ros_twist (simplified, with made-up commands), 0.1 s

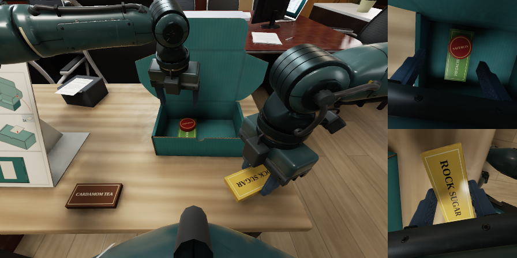R 285 -126 96, 0 0 -100, -92 -40 0, 49. L 501 40 125, 26 -1 -97, -12 -99 -2, 80. Base. Head 0 44. Camera 111 -1 395, 72 0 -69, 0 -100 0

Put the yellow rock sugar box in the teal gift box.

right_twist: {linear: {x: 0.127, y: 0.030, z: 0.087}, angular: {x: 0.01, y: 0.00, z: 0.98}}
right_gripper: {position: 0.041}
left_twist: {linear: {x: -0.115, y: 0.239, z: 0.007}, angular: {x: 0.14, y: 0.17, z: -1.14}}
left_gripper: {position: 0.080}
cmd_vel: {linear: {x: 0.000, y: 0.000}, angular: {z: 0.00}}
head: {pan: 0.00, tilt: 0.00}
